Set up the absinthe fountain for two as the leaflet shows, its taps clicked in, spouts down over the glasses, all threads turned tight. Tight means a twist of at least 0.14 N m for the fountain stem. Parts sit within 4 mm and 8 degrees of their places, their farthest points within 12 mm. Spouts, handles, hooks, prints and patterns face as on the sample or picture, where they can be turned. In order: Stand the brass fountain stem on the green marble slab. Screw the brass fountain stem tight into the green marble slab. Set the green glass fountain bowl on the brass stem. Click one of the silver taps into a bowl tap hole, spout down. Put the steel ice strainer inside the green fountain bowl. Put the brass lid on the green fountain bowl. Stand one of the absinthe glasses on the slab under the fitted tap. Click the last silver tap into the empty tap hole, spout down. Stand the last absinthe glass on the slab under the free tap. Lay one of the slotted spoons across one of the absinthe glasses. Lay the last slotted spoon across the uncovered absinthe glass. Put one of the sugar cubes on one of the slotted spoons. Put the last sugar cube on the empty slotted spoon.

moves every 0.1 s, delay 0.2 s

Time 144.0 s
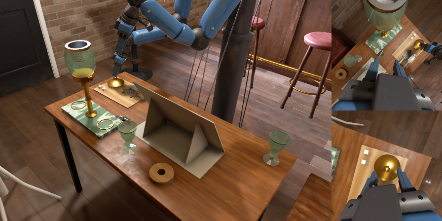C536 R427683591463593508521500598056e521611618 L451611510464593505514500599041e538600519

R495512501
R497508501
R499504501
hold
hold
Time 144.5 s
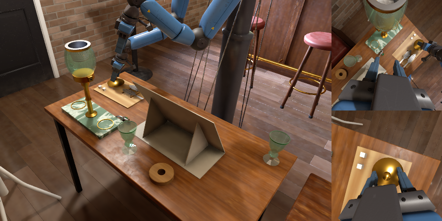C536 R424691591463593508521500598056e515610616 L451611510464593505514500599041e538600519

R500500500500499500460
R500500500500499500460
R500499500500500500460
hold
R500500500500500500460
R500500500500500500472
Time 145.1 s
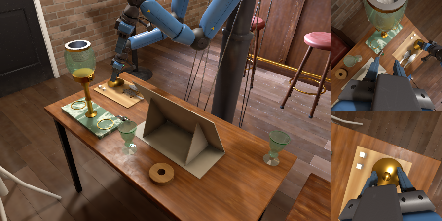C536 R424691591463593508520500598054e515610616 L451611510464593505514500599041e538600519

hold
hold
hold
hold
R500494500
R500487500
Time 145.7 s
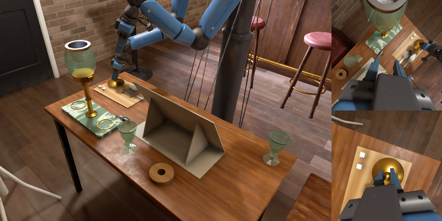C536 R424691591463593508521500598021e515610616 L451611510464593505514500599041e538600519

R500476499500499500500
R498466498500497500500
R495458495500493500500
R491452492500489500500
R488449489500488500500
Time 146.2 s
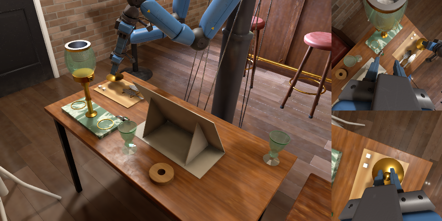C536 R423679590463593506517500599021e517611617 L451611510464593505514500599041e538600519

R487449486500488500500
R487449484500488500500
R487449482500488500500
R487450481500488500500
R488451480500488500500
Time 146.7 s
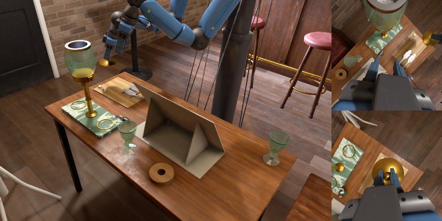C536 R416651583463593497494500600021e513610615 L451611510464593505514500599041e538600519

R488452477499488500500
R489453475499489500500
R489453474500489500500
R490454472500489500500
R491456469500489500500
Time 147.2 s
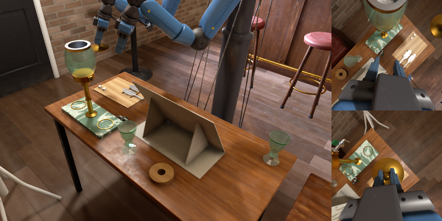C536 R410625571464593489472501596021e499605608 L451611510464593505514500599041e538600519

R491457466500489501500
R492458464500489501500
R493461462500489500500
R495464459500490500500
R496468456500490500500
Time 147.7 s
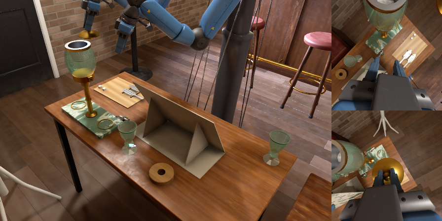C536 R405601552467593482452500588021e484593596 L451611510464593505514500599041e538600519

R498472453500490500500
R500476451499490500500
R502484449499490501500
R503491448500490501500
R505500454500491500500
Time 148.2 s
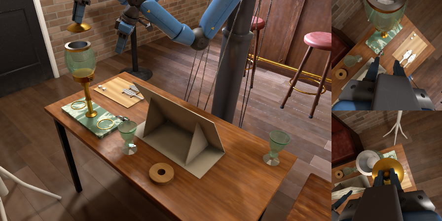C536 R403586527472593476436500577021e474577581 L451611510464593505513500599041e538600519

R506508463500493500500
R504511477499495500500
R502510490499497501500
R501506497
hold
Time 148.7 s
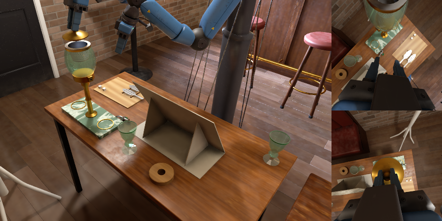C536 R405588507475593472426500567021e474568571 L451611510464593505513500599041e538600519

R500499501500500500500
hold
hold
R501504501
R501510503499500500500
R501513503
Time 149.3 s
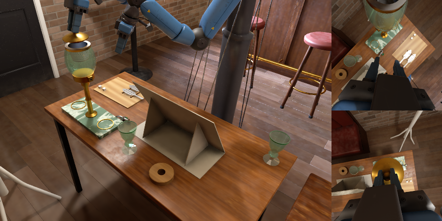C536 R406590506475593472426500567021e475569571 L451611510464593505514500599041e538600519

R501514503
R501511502
R501508500
hold
hold
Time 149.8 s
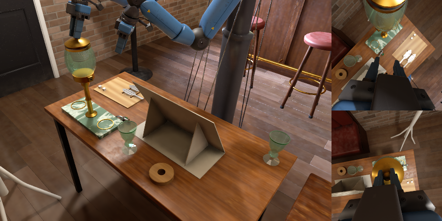C536 R406596507475592471426500567021e476572573 L451611510464593505514500599041e538600519

R500500501
hold
hold
hold
R500500500500500500535
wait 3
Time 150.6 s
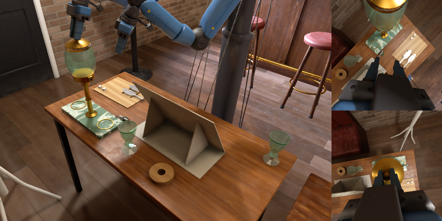C536 R406597507475592471426500567021e476573573 L451611510464593505514500599041e538600519

hold
hold
hold
hold
R502495501
R504489503
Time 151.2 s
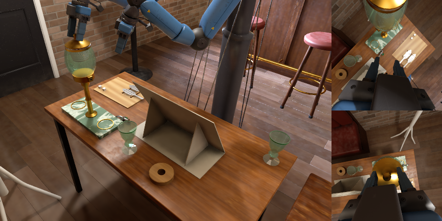C536 R406597507475592471426500567056e476573573 L451611510464593505514500599041e538600519

R506480507
R507472510499500500538
R505470512497499502500
R500473516494498504500
R489482522491497507500
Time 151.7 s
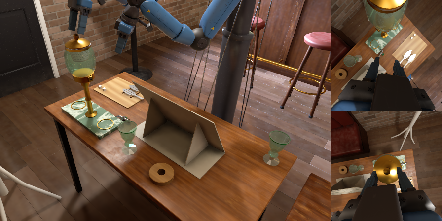C536 R408589510475592471426501567056e476573574 L451611510464593505514500599041e538600519

R477491528489496509500
R470498531488495509500
R467502532487495510500
R467504532487495510500
R469504531487495510500
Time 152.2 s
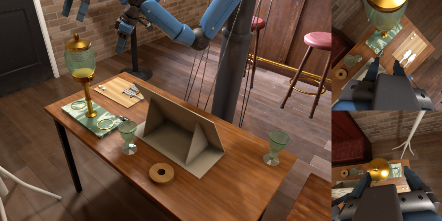C536 R400581523465582454421502562094e474580585 L451611510464593505514500599041e538600519

R473502527488496509500
R478501523490497508500
R484500516493498506500
R491500510496499503500
R496500504
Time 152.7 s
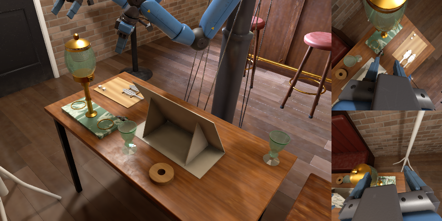C536 R384582538457562434416501554094e473587601 L451611510464593505514500599041e538600519

hold
hold
R501499500
hold
hold
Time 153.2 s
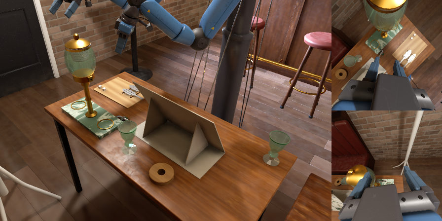C536 R381582541457558431416500554094e473587603 L451611510464593505514500599041e538600519

hold
B499497502
B499492505
B498487508
B497484510
B496480512
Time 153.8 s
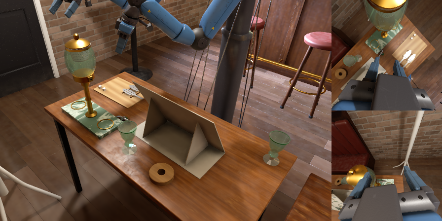C536 R381582540457558431415500553094e472587604 L451611511464593505513500599041e538600521

B496476514
B496472517
B496469519
B495466521
B494463523
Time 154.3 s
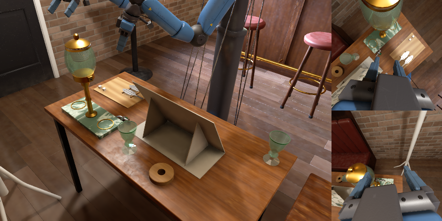C536 R380582543461558429412500548094e468587610 L451611517464593503507500600041e537600530

B494459525
B494456527
B493454528
B493452529
B493450531
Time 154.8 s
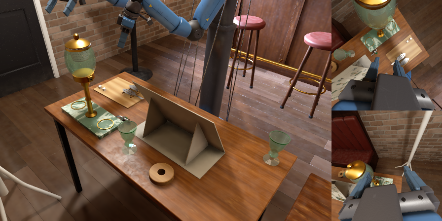C536 R377582545468558425408500539094e458587620 L450611526463593499498500600041e535600547

B493447532
B492446533
B492445534
B492444535
B492443535
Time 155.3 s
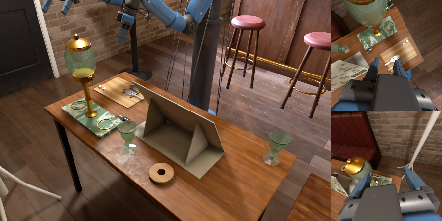C536 R372582548477558422404500528094e444587633 L448611539464593495485500599041e529600569

B492442535
B492442535
R500500500499500500500 B492442535
R500500500 B492442535
B492443535
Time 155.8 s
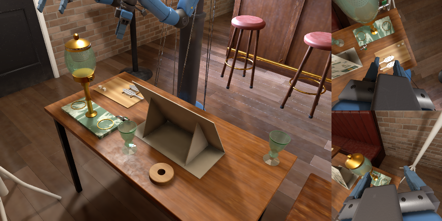C536 R367582551488558419401500515094e427587644 L443611552465593490472500596041e520600593

B492444534
B493446533
B493448532
B493449531
B493451530
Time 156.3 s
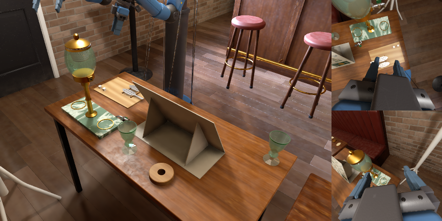C536 R362582553499557418400500501094e409588654 L437611564467593485460500591041e507600615

B493453529
B493456527
B494459525
B494461524
B495464522
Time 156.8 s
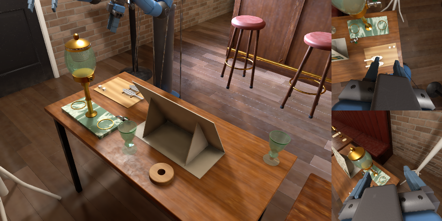C536 R357582555508557419400500490094e392588660 L430611573469593482450500586041e495600632

B495468520
B496472517
B496475515
B496479513
B497483511
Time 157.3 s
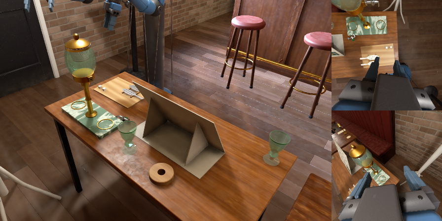C536 R353582555514557419402500483094e380588662 L425611579470593479443500582041e484600643

B498487508
B499491506
B499495503
B500497502
B501495505
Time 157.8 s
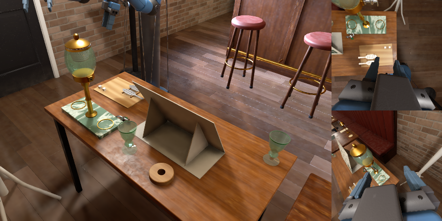C536 R352582555517557420402500479094e375588663 L423611582471593478440500580041e479600648

B504490511
B507483517
B509477524
B511471530
B514466535
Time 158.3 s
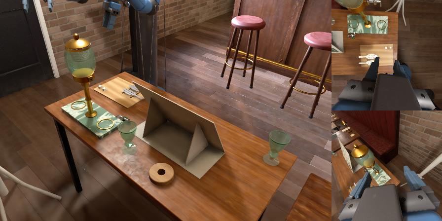C536 R354582550520557421403500475094e372588661 L424610580471593477437500578041e477600649

B516461541
B518457547
B520452551
B522449555
B524445559
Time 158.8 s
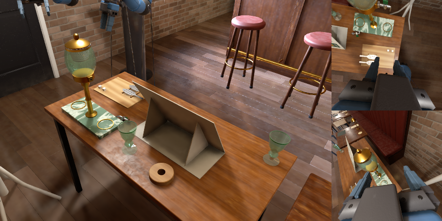C536 R359582533532557425408500461094e360588646 L423611574475593473426500567041e466600650

B525442562
B526439565
B527438568
B529437569
B529435570
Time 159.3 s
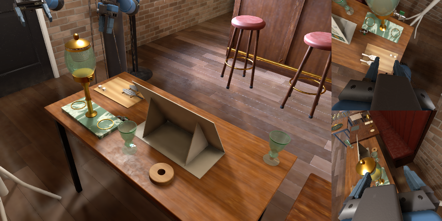C536 R372582509549557435420500440094e347588620 L425611564483593468412500548041e449600648

B529434571
B529435571
B529436569
B528437568
B527438566
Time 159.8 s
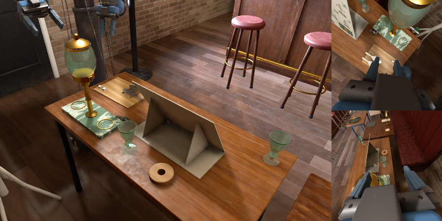C536 R393582486565557450439500421094e340588587 L430611553492593464402500522041e431600641

B526441564
B524444561
B522447557
B521450553
B519454549
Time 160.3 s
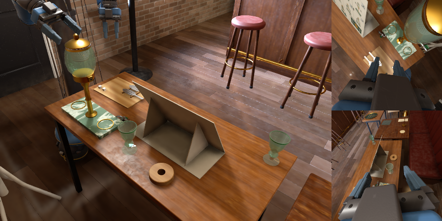C536 R418582471575557468460500408094e341588555 L437611544501593464400500498041e416600630

B517459544
B515464539
B512469533
B510475527
B508481521
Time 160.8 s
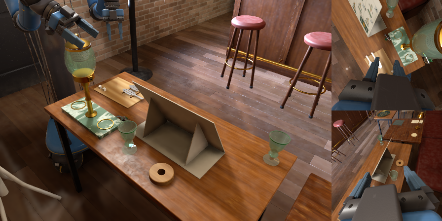C536 R437582464580557481477501403094e347588532 L443611540507593464402500480041e407600620

B505486515
B502492508
hold
hold
hold
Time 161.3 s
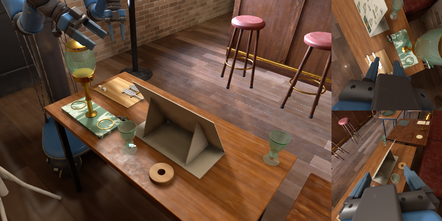C536 R444582462581558486483501401094e351588524 L445611539509593465403500475041e403600616

hold
hold
hold
hold
hold
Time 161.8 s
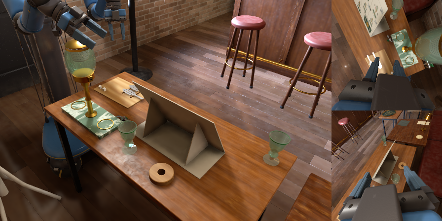C536 R444582463581557486483500401094e351588524 L445611539509593465403500475041e404600616

hold
hold
hold
R500503500 L500503500
R500507500e500507500 L500507500e500507500
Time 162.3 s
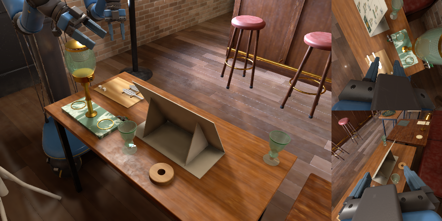C536 R443582463581557486483500401094e351588524 L445611539509593465403500475041e403600616

R500510500e500512499 L500510500e500512499
R500513500e501515499 L500513500e501515499
R500516500e500517500 L500516500e500518500
R500521500e500520500 L500521500e499520501
R500524500e499522501 L500524500e499521502
